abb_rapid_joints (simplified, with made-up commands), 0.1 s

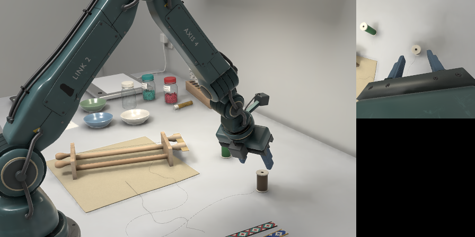R joints 60 38 114 -15 -4 -23, 327 -429 893, 47 -32 -82, -56 -83 0, 57. Camera -715 -297 1392, 94 4 -35, 2 -100 -5
MoveAbsJ [60.1,37.9,113.7,-14.6,-3.6,-22.7], v10, fine, tool0;
g_MoveTo 57.3;

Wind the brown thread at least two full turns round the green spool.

MoveAbsJ [60.0,39.3,112.6,-14.5,-4.0,-22.7], v60, fine, tool0;
